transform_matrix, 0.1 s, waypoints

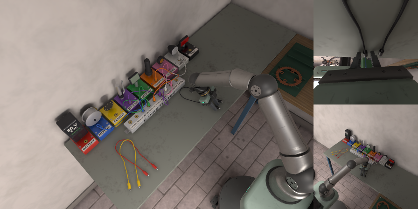R 516 -146 16, -59 -18 -79, 29 -96 0, 28. Camera 277 479 1117, 39 -32 -86, -72 -69 -7
matrix: 0.753 0.291 -0.590 0.516 0.230 -0.957 -0.179 -0.146 -0.617 -0.001 -0.787 0.016; gripper: 0.028

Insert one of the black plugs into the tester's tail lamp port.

matrix: 0.756 0.282 -0.590 0.517 0.222 -0.960 -0.173 -0.146 -0.615 -0.001 -0.788 0.017; gripper: 0.000
